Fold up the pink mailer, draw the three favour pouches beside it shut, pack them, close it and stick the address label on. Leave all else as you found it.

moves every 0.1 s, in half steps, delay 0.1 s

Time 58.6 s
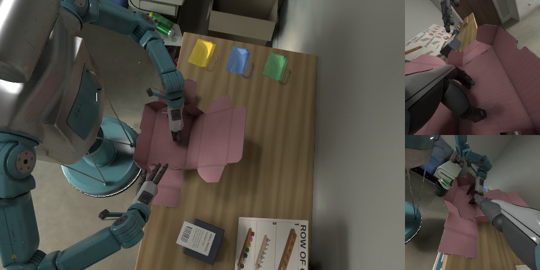C572 R474752280497599514547489588029t556604574i526643597m504653602e403716223 L494775344501600499478501597065t513494624i521414625m504416625e459737432

R516504518529518515500
R516504521529516515500
R517504522529516518500
R515502523529516518500
R515502523529518518500
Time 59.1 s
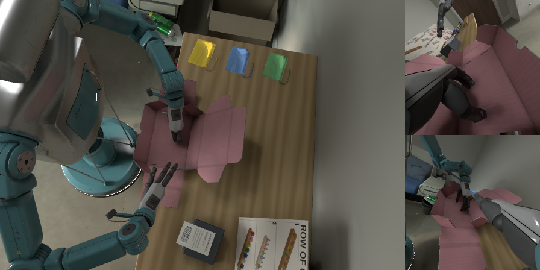C572 R478753285488591540563476574029t556604574i526643597m504653602e403723226 L494775344501600499478501597065t513494624i521414625m504415625e459737432

R515502523527518519500
R517502525527516519500
R517504525529516518500
R515504523529516518500
R514504525529518518500
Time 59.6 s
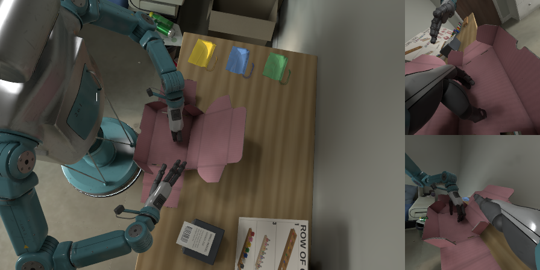C572 R481752293481575564577471556029t556604574i526643597m504653602e404729231 L494775344501600499478501597065t513494624i521414625m504415625e459737432

R514504525529518518500
R514504525529516518500
R514504525529516518500
R514504525529516518500
R514504525529518518500
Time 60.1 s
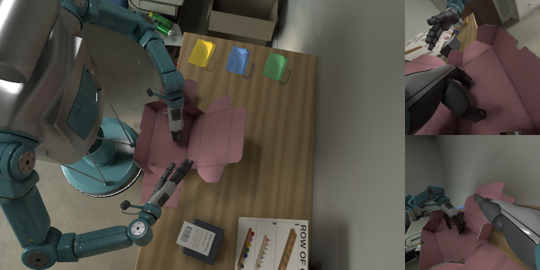C572 R485752300482552583589473536029t556604574i526643597m504653602e403736237 L494775344501600499478501597065t513494624i521414625m504415625e459737432

R514504525529518518500
R512502526529516518500
R512504526526516518500
R511504522522514516500
R507504512
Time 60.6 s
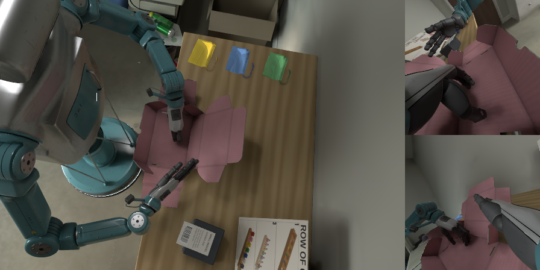C572 R488752307489526596597482516029t556604574i526643597m504653602e400743245 L494775344501600499478501597065t513494624i521414625m504415625e459737432

R502502503504502502500
hold
hold
hold
Rt511493502i500499501m500499500
Rt529467515i498495505m500496502
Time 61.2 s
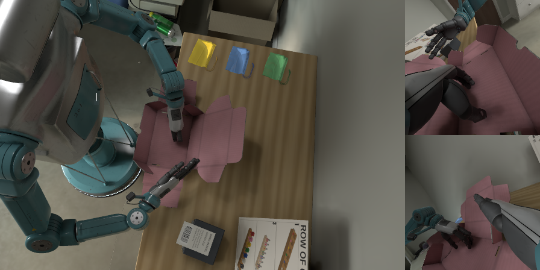C572 R488752309491520597598485512029t556604574i526643597m504653602e399744247 L494775344501600499478501597065t513494624i521414625m504415625e459737432

Rt524433532i496490508m500487506
Rt493406539i495489508m500481505
Rt447399523i497492505m500483502
Rt436424502
Rt453459491
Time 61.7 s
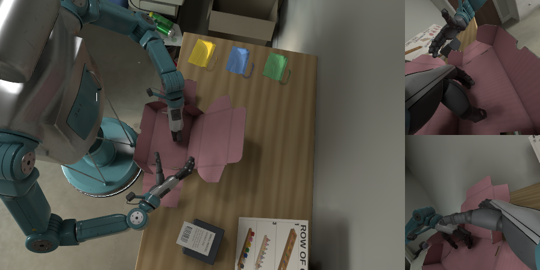C572 R488752309491521597598485512096t563508618i522631606m504633609e399744247 L494775344501600499478501597065t513494624i521414625m504415625e459737432

Rt478482489
Rt493492495
hold
Rt499499498
Rt516509505i500502499m500501500
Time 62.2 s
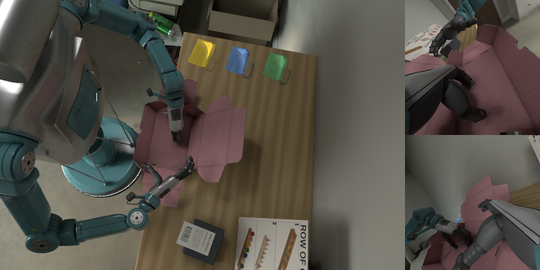C572 R488752309491521597598485512096t516464607i521630607m504630608e399744247 L494775344501600499478501597065t513494624i521414625m504415625e459737432

Rt547537509i502506496m500504501
Rt565571497i504510493m500515499
Rt549598475i504508494m500520494
Rt504601461i503507494m500515494
Rt477571469
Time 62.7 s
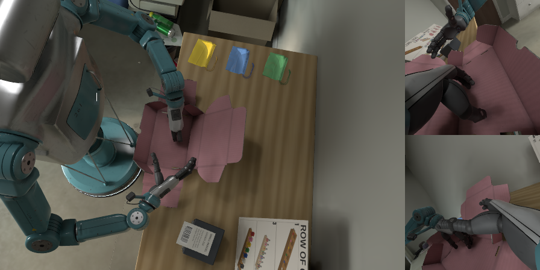C572 R488752309491521597598485512096t584530606i525639601m504646606e399744247 L494775344501600499478501597065t513494624i521414625m504415625e459737432

Rt469538484m500502499
Rt482513496
R502500499499500498500t490505499
R496500488490492493500
R489498476479484486500t498501500
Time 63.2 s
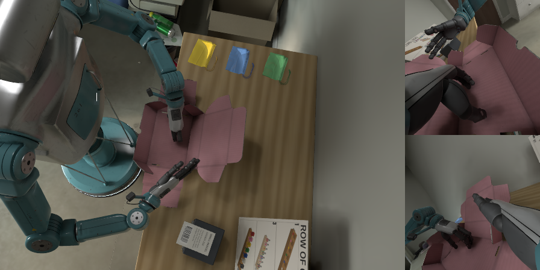C572 R488752309491521597598484512030t558603575i526643597m504653602e399744247 L494775344501600499478501597065t513494624i521414625m504415625e459737432

R486496468474480482500
R483496468471478482500
R481496469471478482500
R481496469472478483500
R484498469474478482500
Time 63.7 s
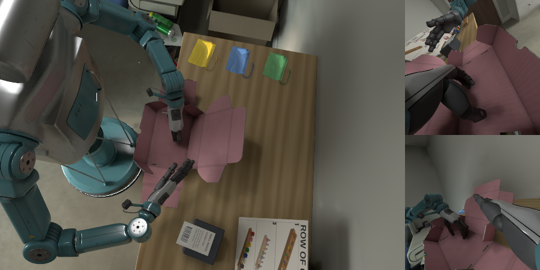C572 R484752301480544588591475533029t556604575i526643597m504653602e402738239 L494775344501600499478501597065t513494624i521414625m504415625e459737432

R484498469473478481500t501500500
R483498471471478482500
R481496469471478482500t501500500
R480496470472478483500t499500500
R481496472473480481500
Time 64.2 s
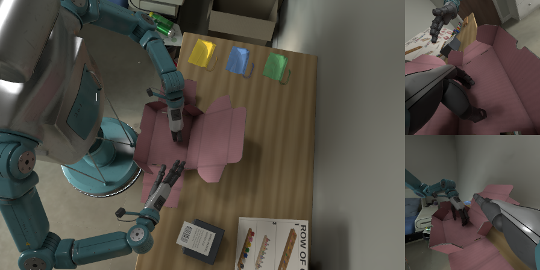C572 R478752293474568569578472557030t557603575i526643597m504653602e404731233 L494775344501600499478501597065t513494624i521414625m504415625e459737432

R481498472473480481500t499500500
R481498469472478483500
R481498469472478483500
R481498472471478482500
R479498473471478482500
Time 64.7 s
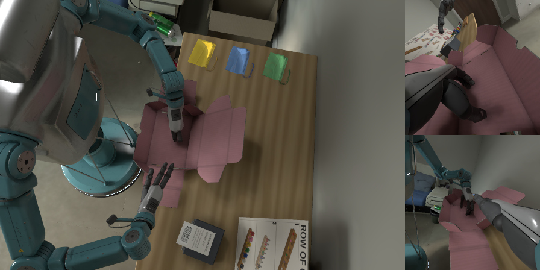C572 R473751284477587544560477576029t555604575i526643597m504653602e403724227 L494775344501600499478501597065t513494624i521414625m504415625e459737432

R481500472474478482500
R480500470474478482500
R478500471471480482500
R477500473469480483500
R478502474471478485500
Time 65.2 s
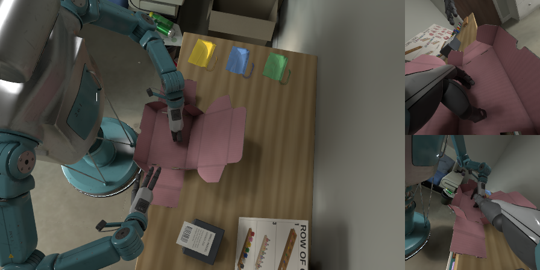C572 R468751276487598517541490591029t555604575i526643597m504653602e400716222 L494775344501600499478501597065t513494624i521414625m504415625e459737432

R477504477470478490500
R477506480470480493500
R476508485468480497500
R474512489466482501500
R475522497464484505500
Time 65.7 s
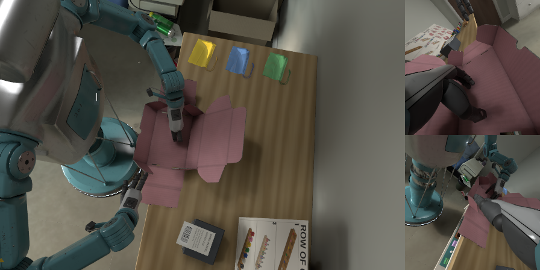C572 R462753269496599487523513597029t555604575i526643597m504653602e399709219 L494775344501600499478501597065t513494624i521414625m504415625e459737432

R479532506465486507500
R497540520478490504500
R519540531491496502500
R533520537
R542494538
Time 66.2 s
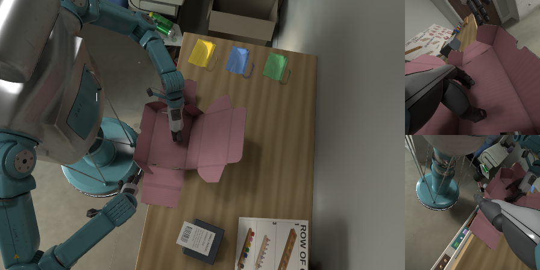C572 R459760271496593464512536592029t555604575i526643597m504653602e406716223 L494775344501600499478501597065t513494624i521414625m504415625e459737432

R536482543
R526484551
R512494556
R502502559m500501499
R495514559
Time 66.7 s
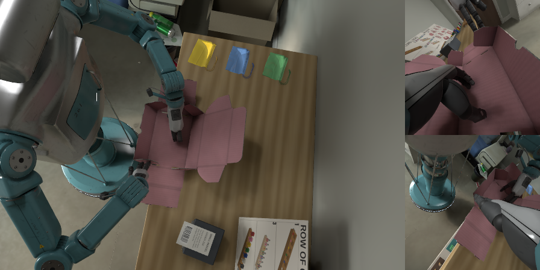C572 R466758283496593464512536592029t555604575i526643597m504652603e419725232 L494775344501600499478501597065t513494624i521414625m504415625e459737432

R492522556
R489532548
R489538541i501501499
R492530526
Ri501501499
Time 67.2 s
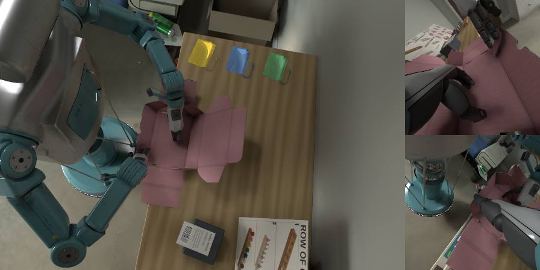C572 R463764297496593464512536592030t555604575i526643597m504653602e423732239 L494775344501600499478501597065t513494624i521414625m504415625e459737432

hold
hold
R506466485i501500500
R513430470e523460475
R514410462501500502500e528436461
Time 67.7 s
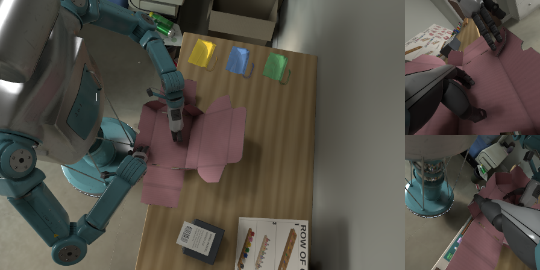C572 R463763297496593464512536593030t555604575i527644596m504653602e423732239 L494775344501600499478501597065t513494624i521414625m504415625e459737432

R512412460503502500500e518432458
R517442459513510497500e486452458
R520478460524518495500
R521506461530524493500
R519518465528524491500
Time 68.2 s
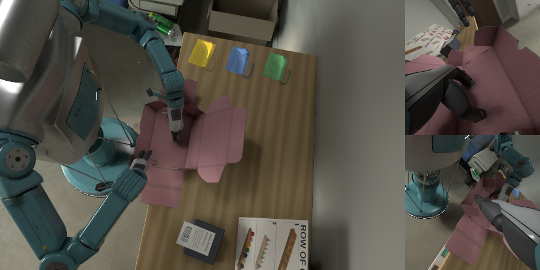C572 R467746288496596474519527594030t555604575i527644596m504653602e422719229 L494775344501600499478501597065t513494624i521414625m504415625e459737432

R520522470528522491500
R519522473528522494500
R520520480529524498500
R520516487530524500500
R519512495531522504500
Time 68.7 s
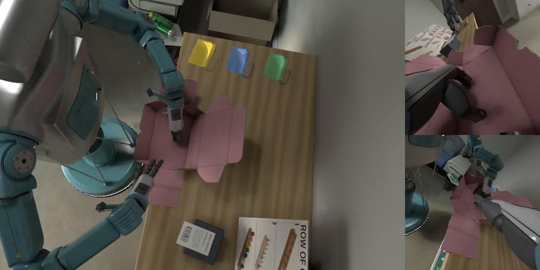C572 R472751281498600500540500592030t555604575i527644596m504653602e406716223 L494775344501600499478501597065t513494624i521414625m504415625e459737432

R518510501529520508500
R519508508528520511500
R519506515528518514500
R517504519529518515500
R517502522531516517500
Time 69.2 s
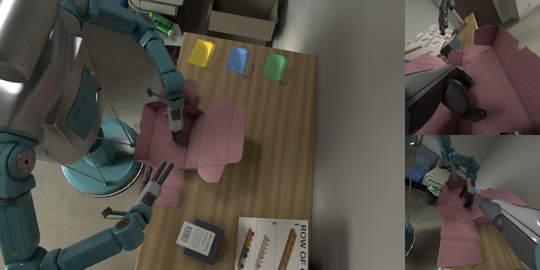C572 R476753283493596527557481580030t555604575i527644596m504653602e402720225 L494775344501600499478501597065t513494624i521414625m504415625e459737432

R515502523529516518500
R515502523529516518500
R515502523529518518500
R517502522529518518500
R515502523528516517500
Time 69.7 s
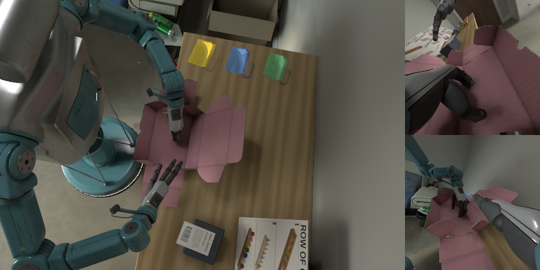C572 R480753291485583553572472564030t555604575i527644596m504653602e403727229 L494775344501600499478501597065t513494624i521414625m504415625e459737432

R515504523529516518500
R515504523529516518500
R517504525529518518500
R515504526529518518500
R514504525528516517500
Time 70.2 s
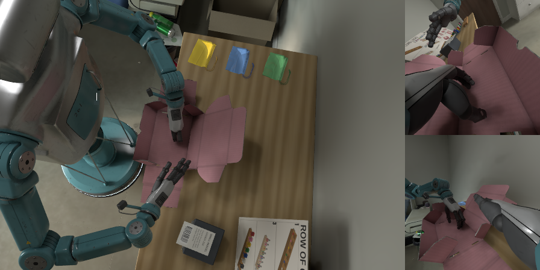C572 R483752298482564575585471544030t555604575i527644596m504653602e403734235 L494775344501600499478501597065t513494624i521414625m504415625e459737432

R514504525529516515500
R514504525529516518500
R514504525529518518500
R514504525529518518500
R512504526529516518500
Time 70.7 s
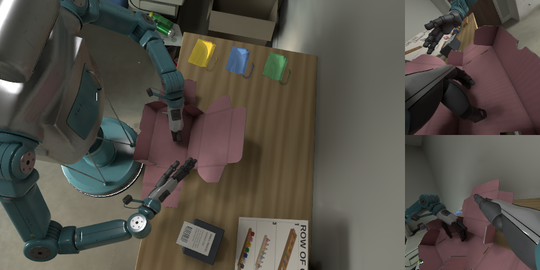C572 R487752305487539591594477524030t555604575i527644596m504653602e401740242 L494775344501600499478501597065t513494624i521414625m504415625e459737432

R512504526528516517500
R509504516517510509500
hold
hold
R501500502500500500500
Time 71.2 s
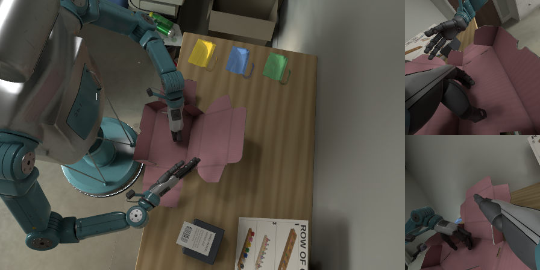C572 R489752310493521598598484510030t555604575i527644596m504653602e399745248 L494775344501600499478501597065t513494624i521414625m504415625e459737432

hold
Rt504498500i499499501
R502502499t524479509i498496504m500497503
Rt529447525i496491507m500491505
Rt508415538i495488509m500486506
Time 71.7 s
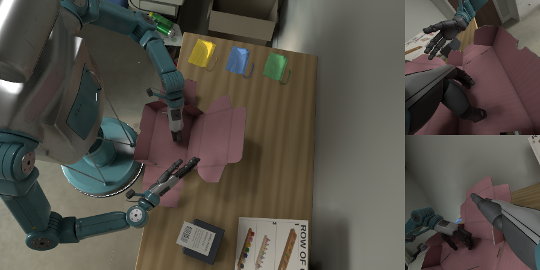C572 R489752310493521598598484510038t570593579i526641599m504652604e398745248 L494775344501600499478501597065t513494624i521414625m504415625e459737432

Rt465399531i496490506m500482503
Rt435411509i498495503
Rt444445494m500493499
Rt469473488
Rt489490493
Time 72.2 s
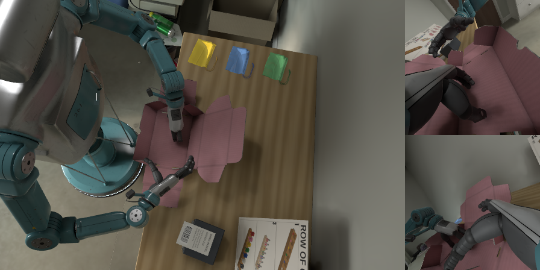C572 R489752310493521598598484510096t521470611i521630607m504631608e398745248 L494775344501600499478501597065t513494624i521414625m504415625e459737432

Rt498496496
Rt498499498
R502512499t499499499
R502534496500498497500
R502550496501496494500
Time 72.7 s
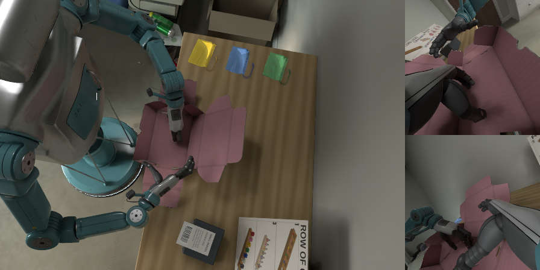C572 R489753310493521598598484510096t515464607i521630607m504630608e398745249 L494775344501600499478501597065t513494624i521414625m504415625e459737432

R502556496501494492500
R502546496
R500530497500498500500
R502516499499500506500
R502514499498500507500
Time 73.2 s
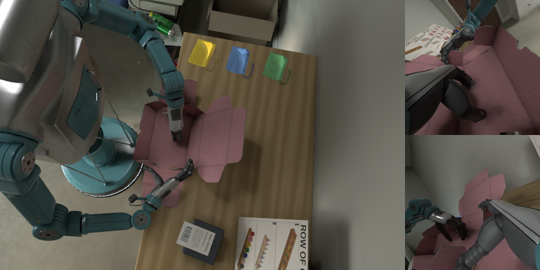C572 R489764309491520598597480513096t515463606i521630607m505631608e400749255 L494775344501600499478501597065t513494624i521414625m504415625e459737432

R496514501498500504500
R484514505500500497500m497499501
R474514509502500493500m496497502
R470516510502500493500
R470518510502500493500m495495503
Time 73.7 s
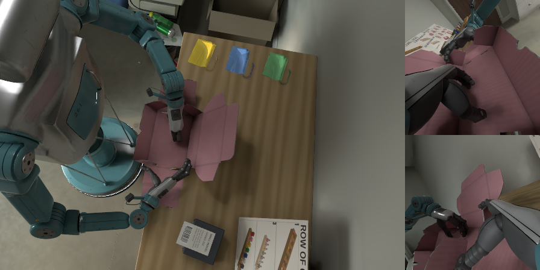C572 R486766310492521597596476513096t515463606i521630607m508633606e398749256 L494775344501600499478501597065t513494624i521414625m504415625e459737432

R472518509502498493500m494495504
R473518511502498496500m494494504
R473520511503500498500m493495504
R480518510503504500500m493495503
R491514512502512503500m492496503
